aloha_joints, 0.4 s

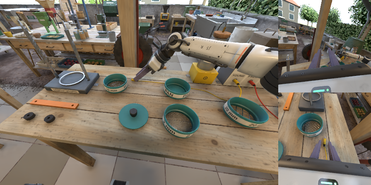R joints 97 14 -98 62 -57 54 -39, 606 71 894, 14 62 -77, 98 -21 0, 30. L joints 169 102 -113 105 123 -66 -173, 425 395 1247, 80 -59 -10, -51 -76 41, 30. Torso joints 243. Base. Camera 152 9 1216, 71 8 -70, 11 -99 0
[2.944, 1.772, -1.976, 1.830, 2.152, -1.149, -3.014, 0.24, 1.697, 0.245, -1.716, 1.084, -1.000, 0.947, -0.673, 0.23, 0.243, 0.000, 0.000, 0.000]

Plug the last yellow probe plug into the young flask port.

[2.944, 1.772, -1.976, 1.830, 2.152, -1.149, -3.014, 0.24, 1.668, 0.204, -1.720, 1.043, -1.009, 0.928, -0.682, 0.00, 0.243, 0.000, 0.000, 0.000]
